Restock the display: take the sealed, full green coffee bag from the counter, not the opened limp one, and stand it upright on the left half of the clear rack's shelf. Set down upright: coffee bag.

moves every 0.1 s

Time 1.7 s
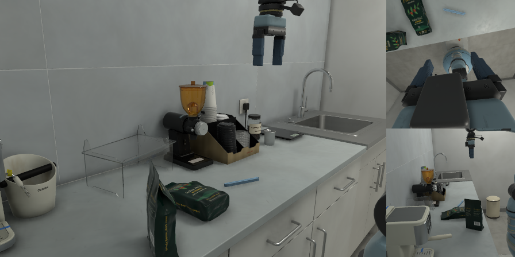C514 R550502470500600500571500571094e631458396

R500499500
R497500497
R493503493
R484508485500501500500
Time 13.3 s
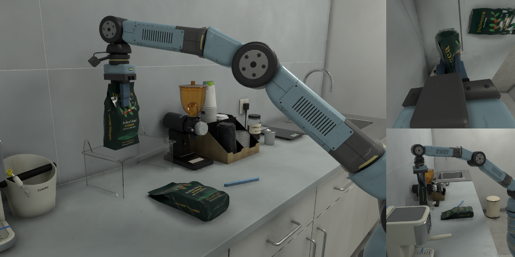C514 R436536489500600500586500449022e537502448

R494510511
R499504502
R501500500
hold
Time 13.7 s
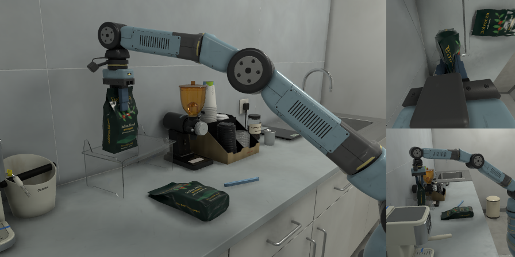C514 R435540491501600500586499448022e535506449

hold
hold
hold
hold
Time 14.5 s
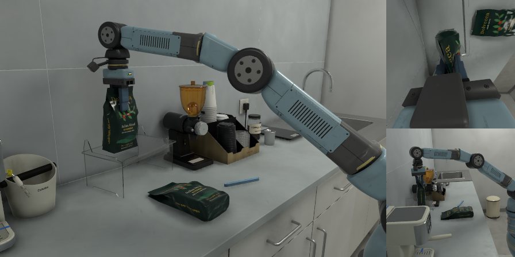C514 R435539491501600500586500448022e535506449

hold
hold
hold
hold
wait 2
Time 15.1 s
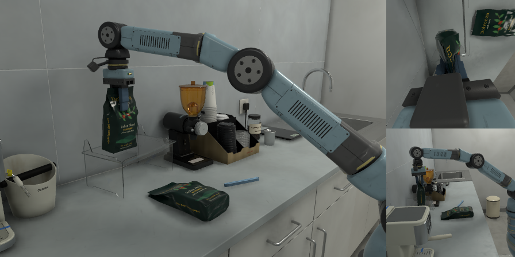C514 R435539491501600500586500448022e535506449

hold
hold
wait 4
R501500499
R501503499
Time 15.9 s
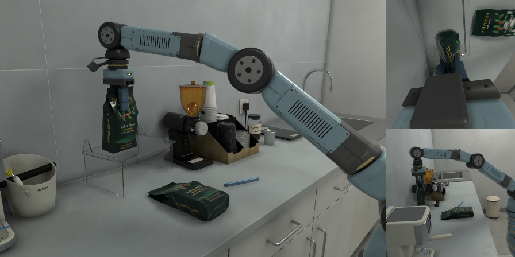C514 R435540491501600500586499448022e535506449

R501505499
R502505499
R502504499
R501502500
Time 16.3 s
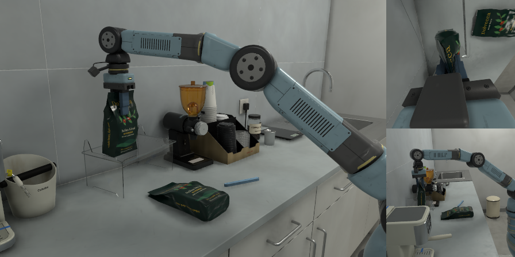C514 R436543490500600500586500448022e537504449

hold
hold
hold
hold
R501500499500500500540
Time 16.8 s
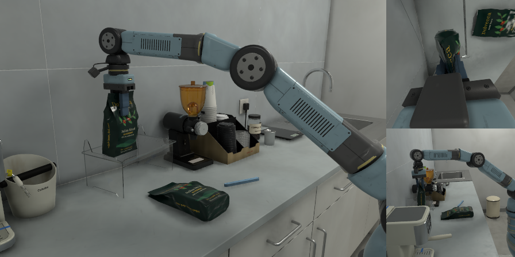C514 R435544491500600500586500448022e537504449

R501500499500500500540
R501499499500500500540
R500499499500500500540
R501499499500500500540
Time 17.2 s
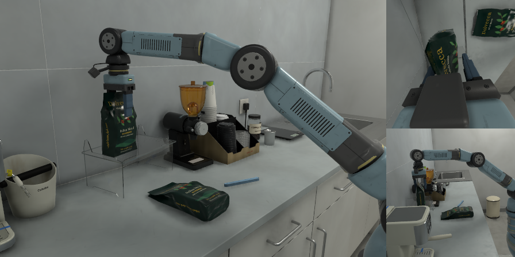C514 R435544490500600500586500449060e537504449

R501499500500500500539
hold
hold
hold
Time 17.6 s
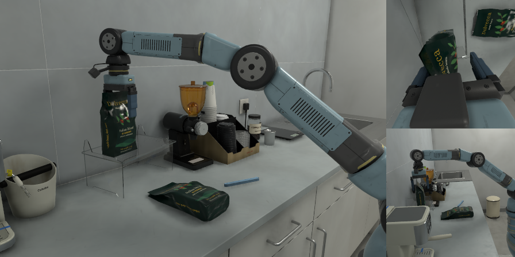C514 R436544491500600500586500448094e537504449

hold
R500497499
R501492499
R502486499
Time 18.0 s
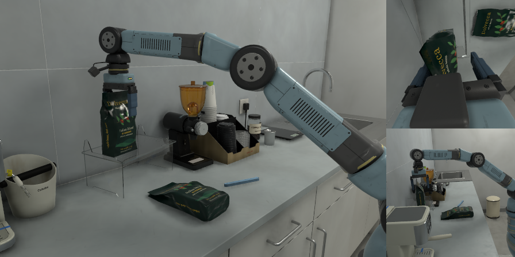C514 R436542490500600500586500448094e537504449

R503475499
R503465498500500501500
R502456498502500505500
R503451498504500508500
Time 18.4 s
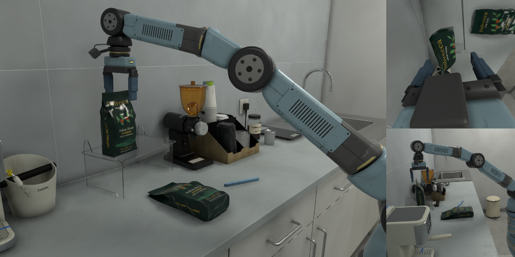C514 R436527490495600502586505449094e535505448

R511452495503500506500
R518458491
R525470488
R529483486e541459490
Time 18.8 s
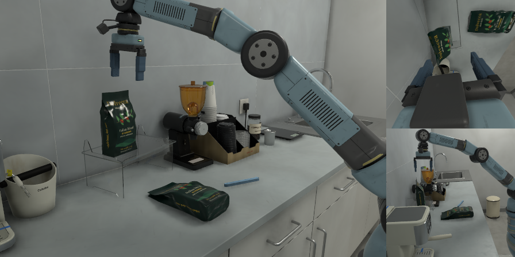C514 R445513486492600503585509449094e543496445

R526490488e538465492
R517495491
R508498496
hold
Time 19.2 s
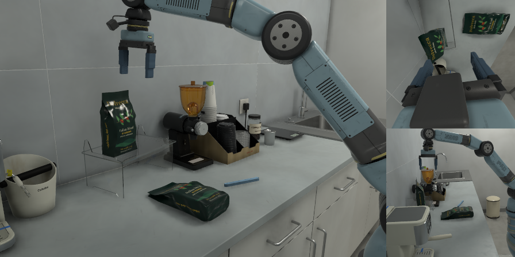C514 R451511484492600503585509449094e554485442

hold
hold
hold
hold
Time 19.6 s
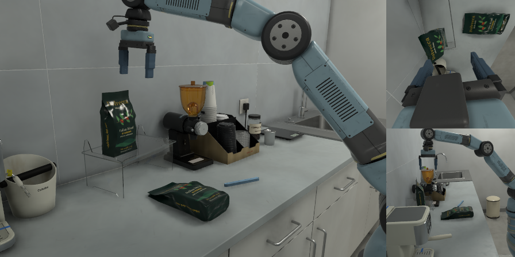C514 R451511484492600503585509449094e554485442

hold
hold
hold
hold
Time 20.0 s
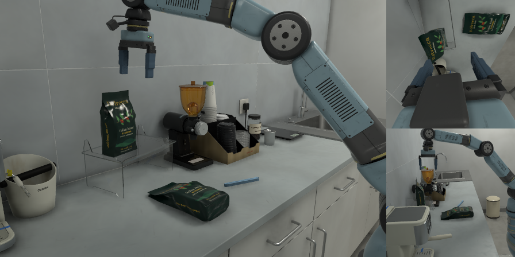C514 R451511484492600503585509449094e554485442

done
